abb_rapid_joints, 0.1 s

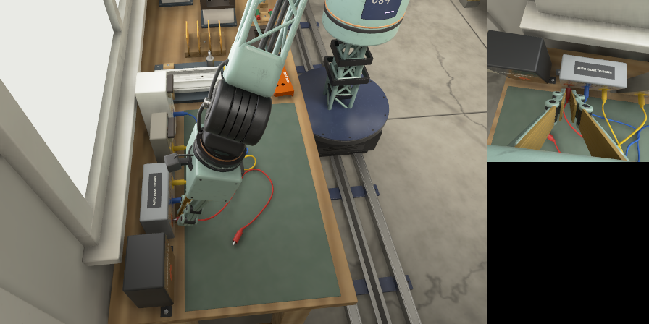R joints 34 65 70 -29 37 78, 833 -662 806, 0 -35 -94, -100 1 0, 12. Torso joints 171. Base. Camera 1226 -573 1546, -58 6 -82, 10 100 0
MoveAbsJ [34.1,65.5,70.0,-29.0,36.6,78.5], vmax, fine, tool0;
g_MoveTo 11.5;
Set_torso [171.3];
Set_base [0.0,0.0,0.0];

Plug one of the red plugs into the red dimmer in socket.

MoveAbsJ [34.5,65.7,69.5,-28.8,36.3,77.9], vmax, fine, tool0;
g_MoveTo 0.0;
Set_base [-0.1,0.0,0.0];
